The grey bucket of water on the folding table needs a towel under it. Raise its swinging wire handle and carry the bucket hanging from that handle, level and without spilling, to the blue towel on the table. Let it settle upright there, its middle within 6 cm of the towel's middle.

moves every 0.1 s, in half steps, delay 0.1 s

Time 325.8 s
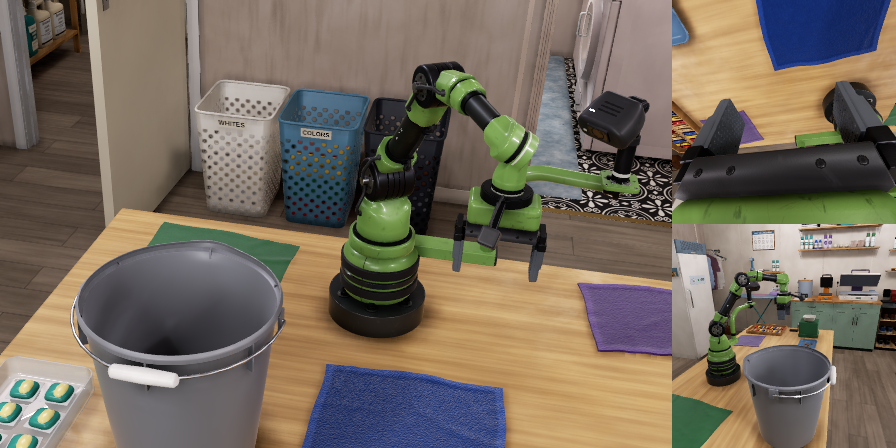C530 R565668513500600500402500518094

hold
R492502495500500504500
R478504487499498509492
R454508475499496520500
R429512461496494529487
R407514448496490540500
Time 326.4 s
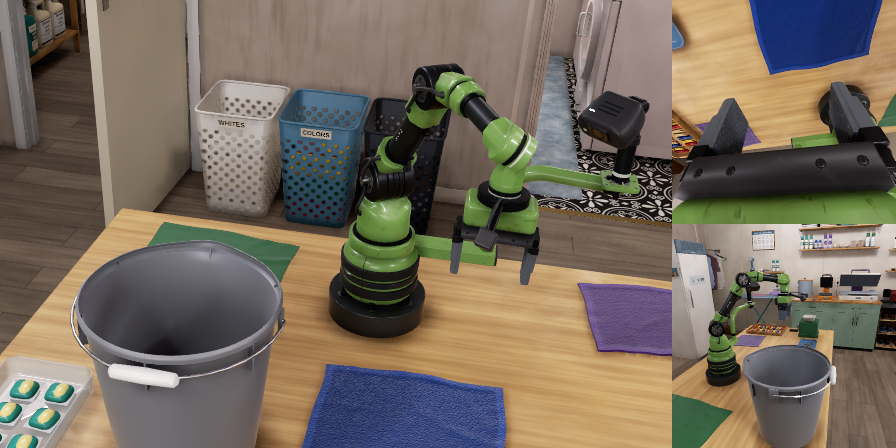C530 R562669512496600500402496517086

R391516439495490547487
R382516434496488551500
R377518432494488552492
R376516430495488553500
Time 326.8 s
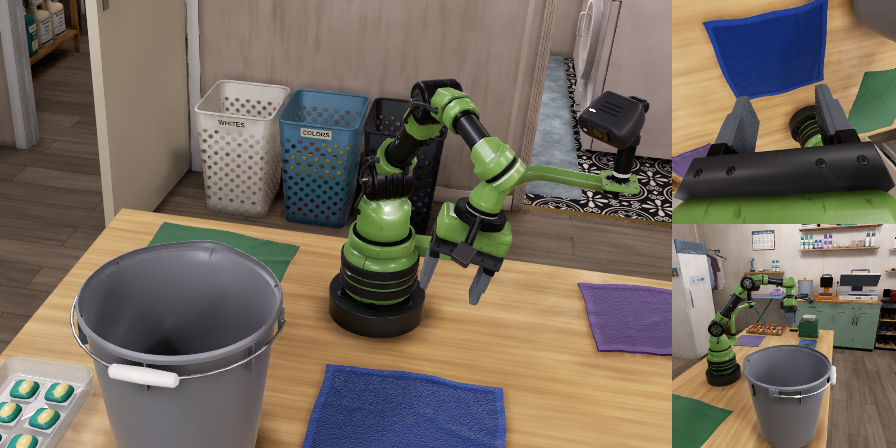C530 R545671502472596496405472512060

R376516430493488554500
R378514429493488554500
R379514431493488554500
R381514430495488553500
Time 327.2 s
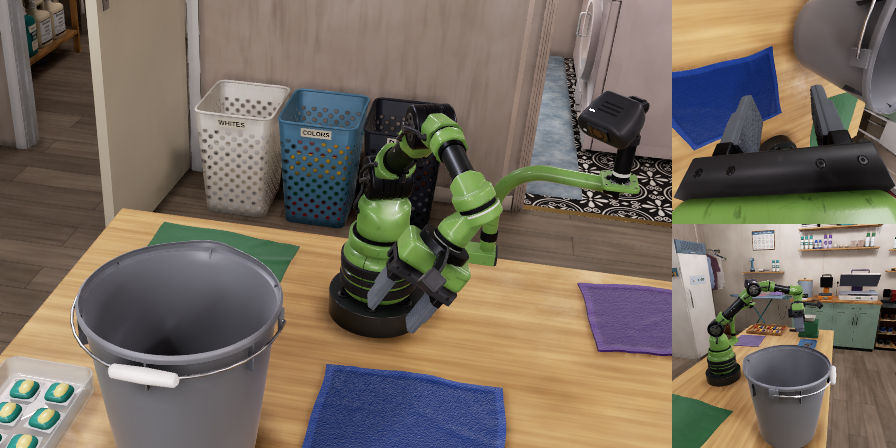C530 R525674491445583491416446508052

R381512430495488553500
R385512431494488552500
R391510435494488550500
R408510446494490541500
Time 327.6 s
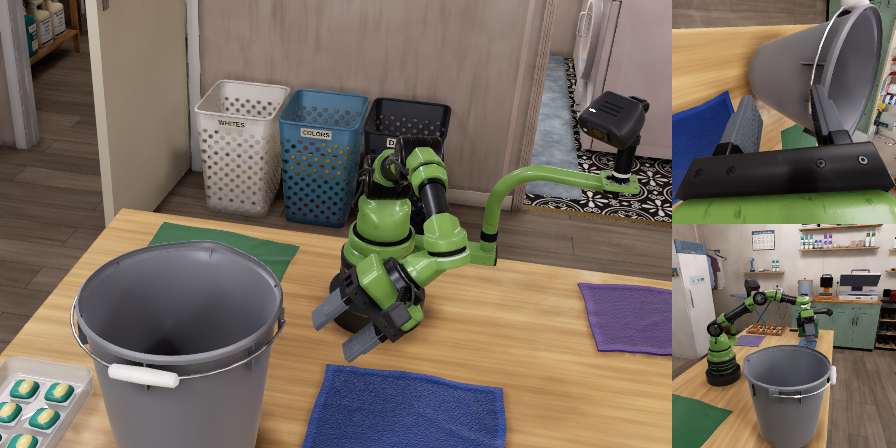C530 R505676480424563485436424505052

R429506457495492532500
R455504472497494520500
hold
hold
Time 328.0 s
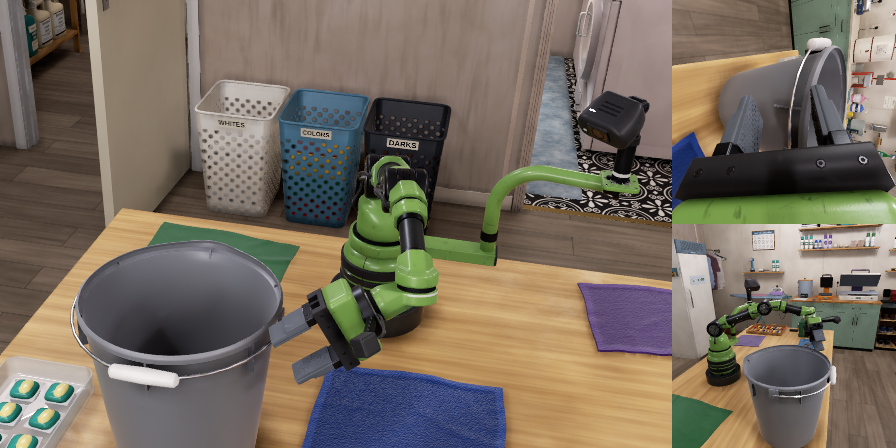C530 R492677472414546480452412504052

R497500497499500503500
R499500498
hold
hold
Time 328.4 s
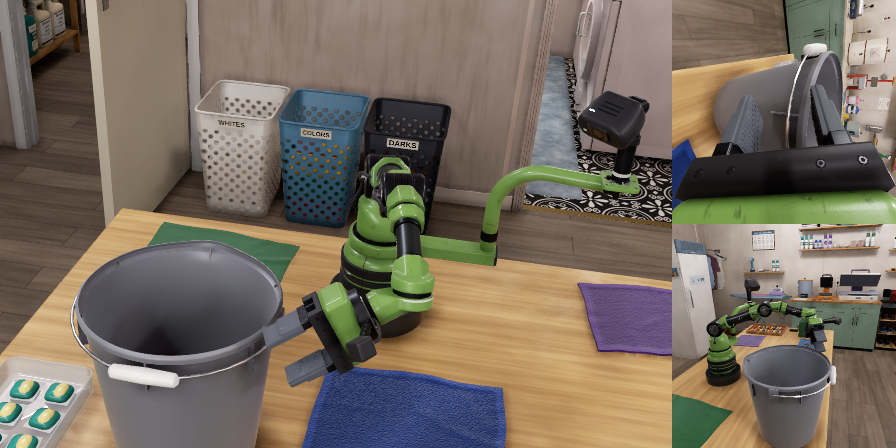C530 R491678471413544479454411504052

R488502509
R474504516
R466504522
R464504523
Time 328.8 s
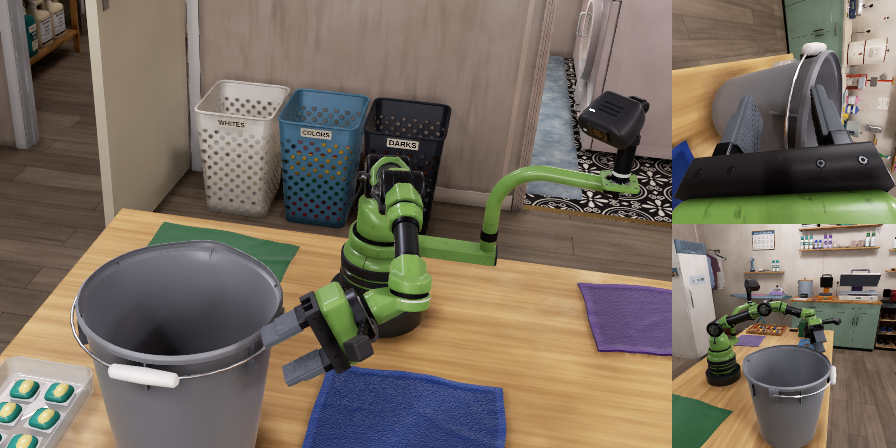C530 R490678472413544479454411504052

R469502520
R477498518
R485482512
R492464507
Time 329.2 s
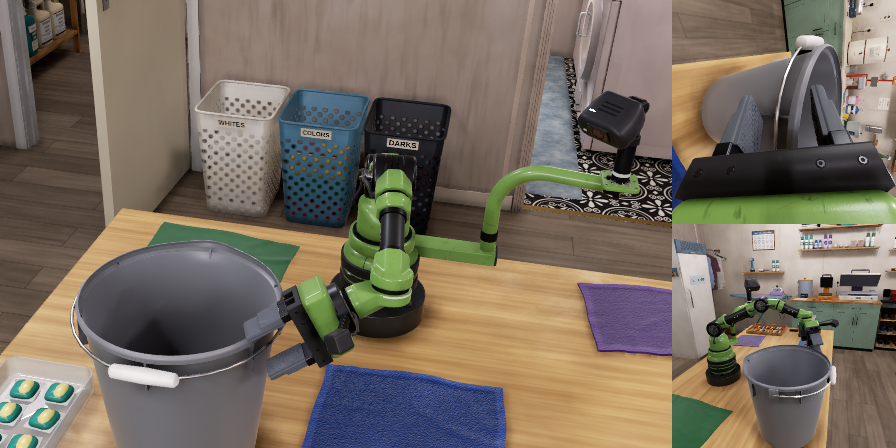C530 R484678476413544479454411504052

R497448503
R499442503498500501500
R500448506488504507500
R501460513476508516500
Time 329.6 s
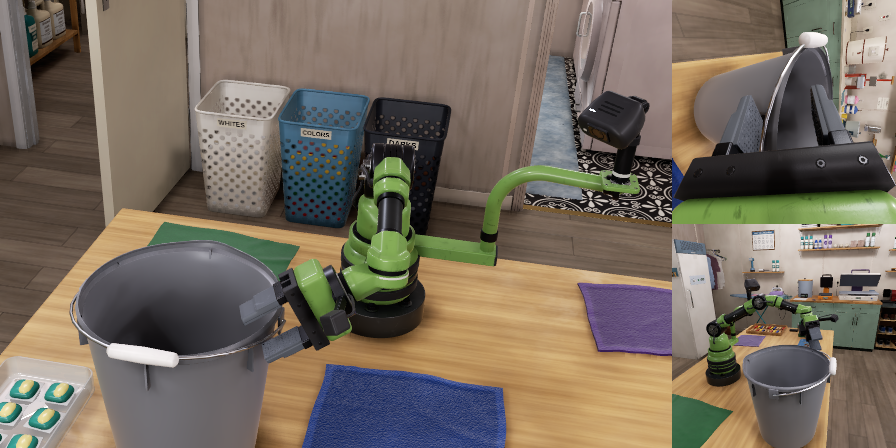C530 R483671477413544479454411504053

R501470519464512523500
R501476525454514526500
R501480530446516527500
R500484532442518527500
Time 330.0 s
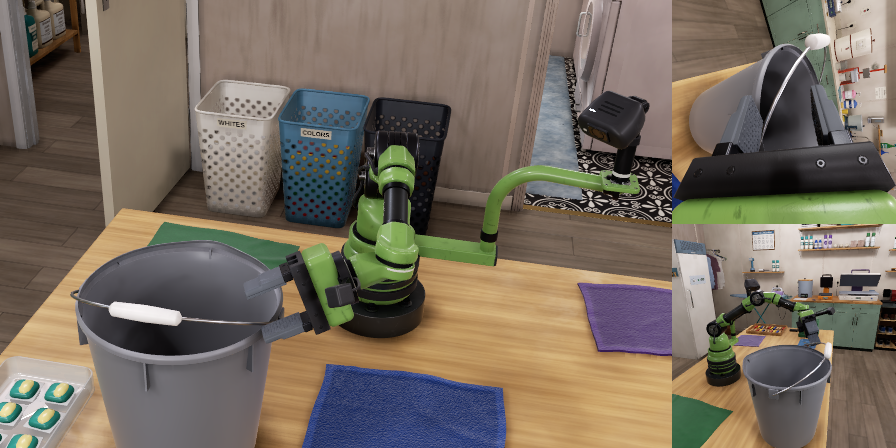C530 R484665479408531477464409522052

R498486533437518525500
R496486534433520520495
R491484531432520503500
R483480528434522485495
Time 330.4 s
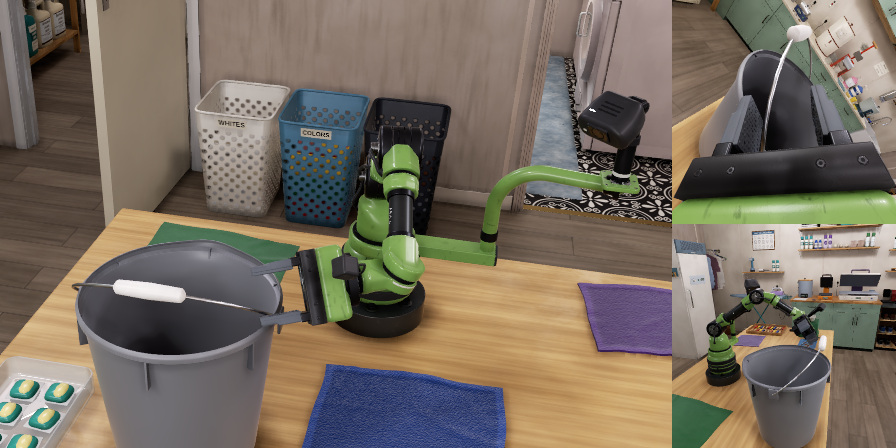C530 R483663485403510480480419556050

R473476524438520468500
R465474520443516458500
R462476517446512450500
R462476517447508447500
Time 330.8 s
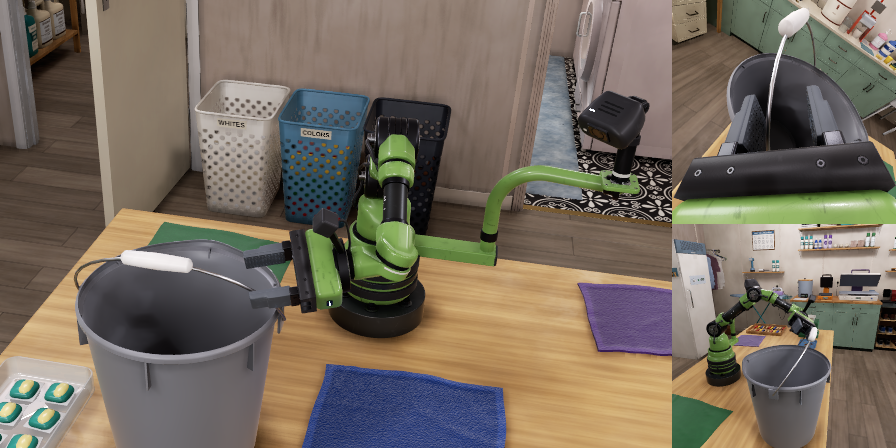C530 R480659489402517487480448583045

R462476517447504446500
R462478517449500445500
R462480517449498445500
R462480517449496445500
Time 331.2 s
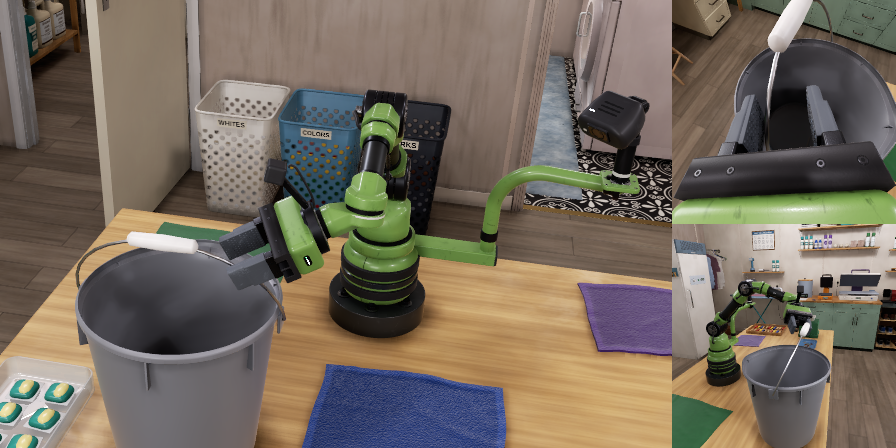C530 R473656492411542481471482594045

R462480517449496445500
R462482519449496445497
R463482516447500447500
R465484514447506447495
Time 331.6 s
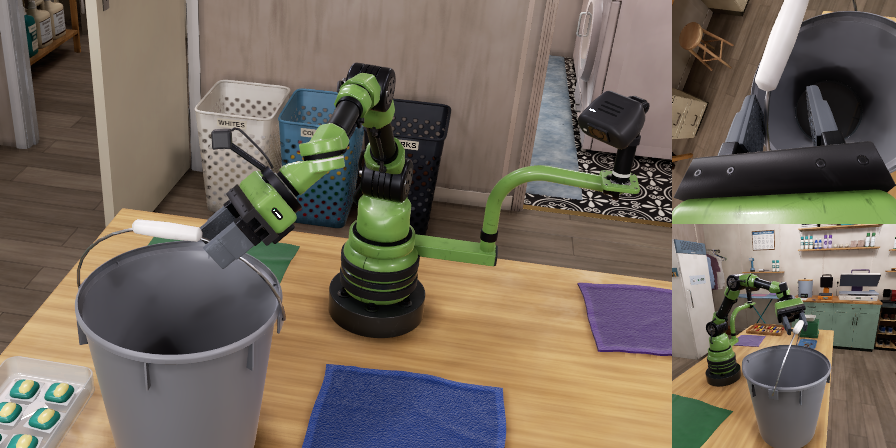C530 R467653495429560464470520593042

R466484513449512445500
R466488511452516443495
R466488511457516444500
R467490509460512447495
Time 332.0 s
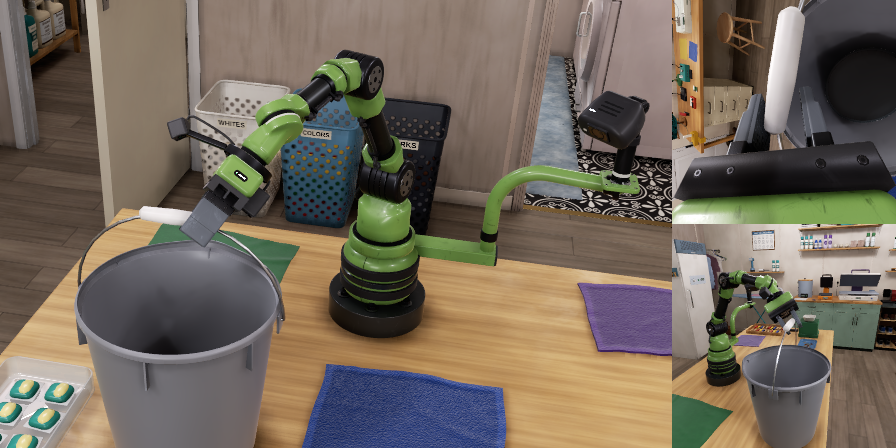C530 R461650497446567448486553584033

R472490505467508455500
R477494502478504466500
R486496501488502479500
R494498500494500490473
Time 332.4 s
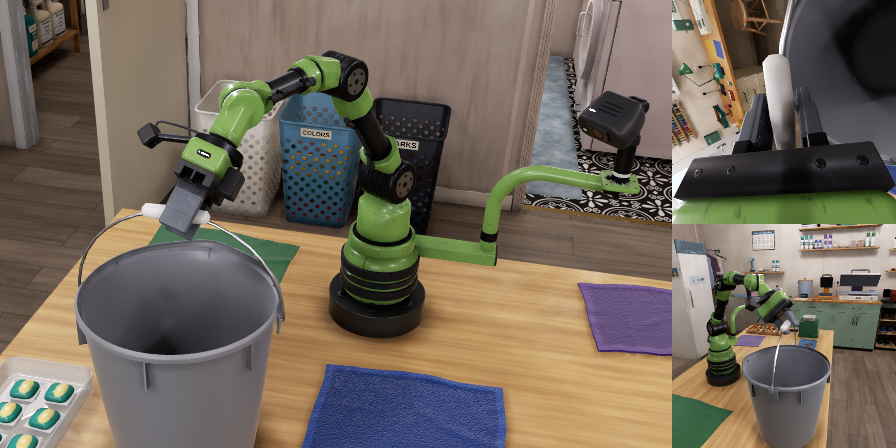C530 R456648498461568438507569572028

hold
hold
hold
hold
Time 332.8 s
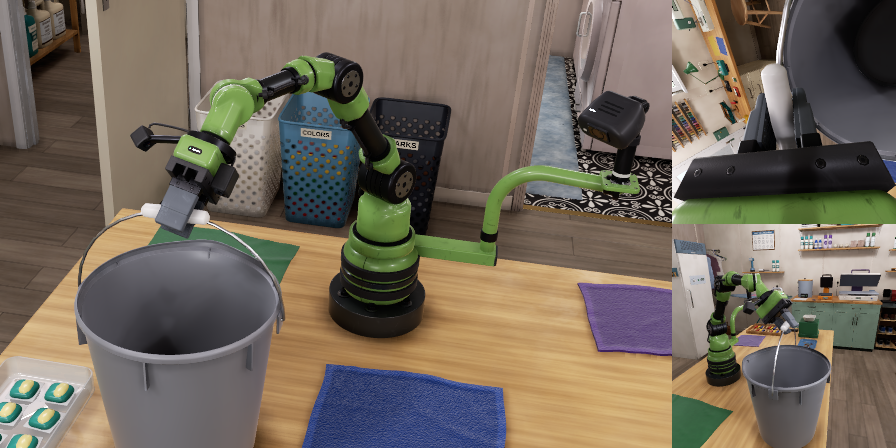C530 R455648498465568436511571570020

R498492501
R498484501
R500466500
R500448500
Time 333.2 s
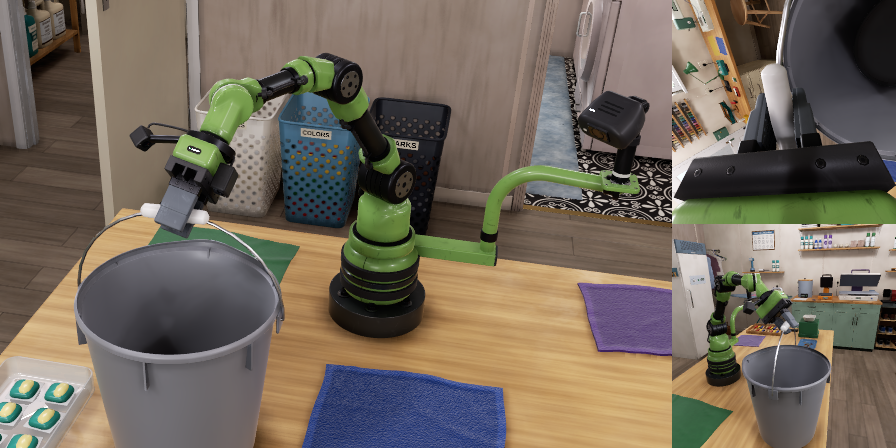C530 R455648498465569436511570570020

R502442499
R503444501
R501458504
R501474504
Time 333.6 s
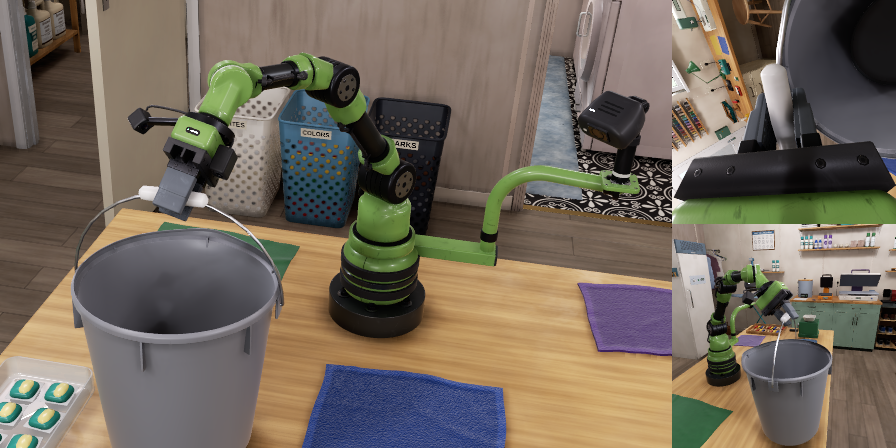C530 R455641498465569436511570570020

hold
hold
hold
hold
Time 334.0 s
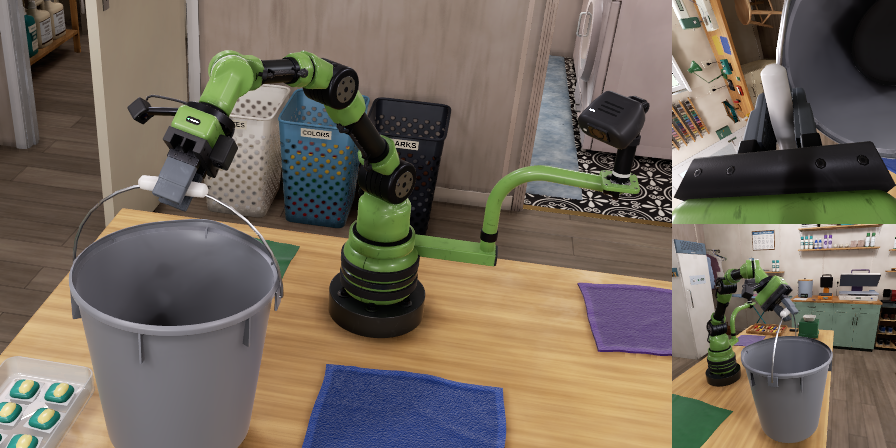C530 R455638498464568436510571570020

hold
hold
R508494503
R519494505
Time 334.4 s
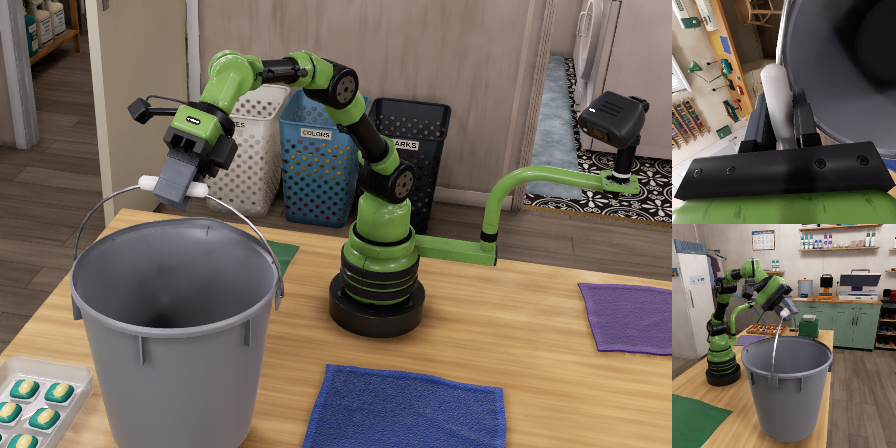C530 R455638498465568436510571570020

R533496507
R544494509
R556496512
R568494514
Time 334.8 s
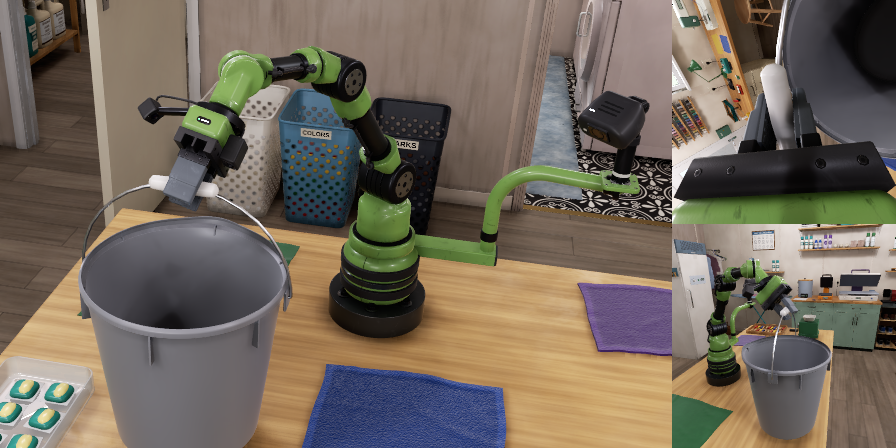C530 R459638499465568436511571570020

R582496518
R595496517
R609496520
R618494523
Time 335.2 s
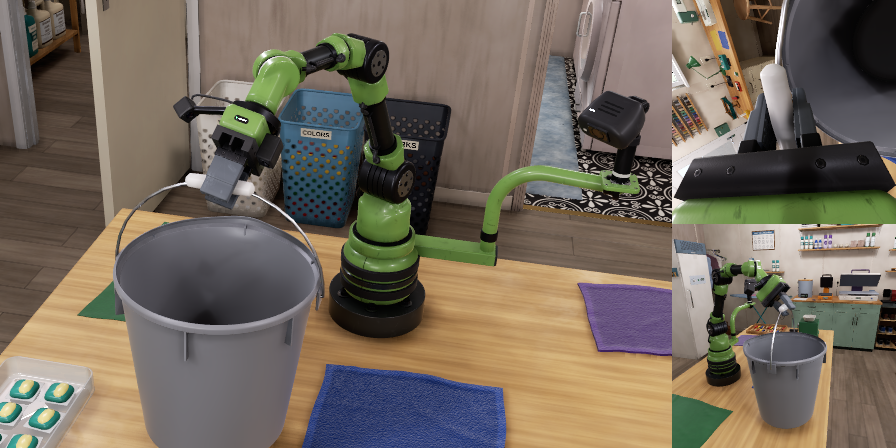C530 R471638501464568436510571570020

R625494524
R627494524
R627496524
R627496524
